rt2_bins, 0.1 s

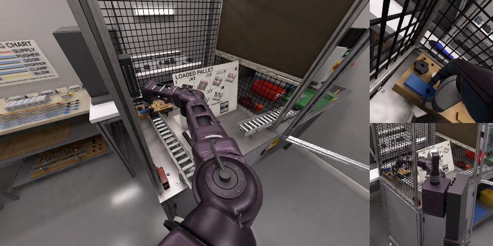R 602 -490 52, 2 9 -100, 83 -56 -4, 11, tips 13 21 104, 13 53 105, 5 37 60, -9 34 54, -18 34 48. Base. Head -60 43. Camera 92 -76 515, 36 -63 -68, -87 -50 0

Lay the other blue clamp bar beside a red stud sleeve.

0 128 128 128 128 128 128 255 128 128 128 128 128 128 128 128 128 128 128 128 128 128 128 128 128 128 128 128
